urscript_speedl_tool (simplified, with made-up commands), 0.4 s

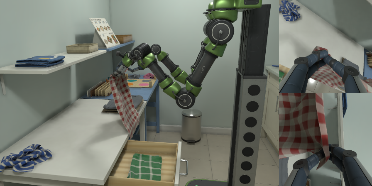R -101 286 1644, -97 18 -16, -18 -98 -2, 0, tips 0 -2 145, 12 3 147, -12 4 147. L -151 285 1421, -68 72 15, -14 -32 94, 0, tips 0 3 145, 12 -3 147, -12 -4 147. Base. Camera 1451, -1 28 96, 100 3 0

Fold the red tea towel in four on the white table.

right: speedl(in_tool([-0.034, -0.024, 0.095, 0.08, -0.04, 0.02]), a=5)
right: rq_move(255)
right: set_thumb([0.000, 0.000, 0.000])
right: set_index([0.000, 0.000, 0.000])
right: set_middle([0.000, 0.000, 0.000])
left: speedl(in_tool([0.035, 0.019, 0.096, -0.01, 0.03, 0.01]), a=5)
left: rq_move(255)
left: set_thumb([0.000, 0.000, 0.000])
left: set_index([0.000, 0.000, 0.000])
left: set_middle([0.000, 0.000, 0.000])
set_base([0.000, 0.000, 0.000])
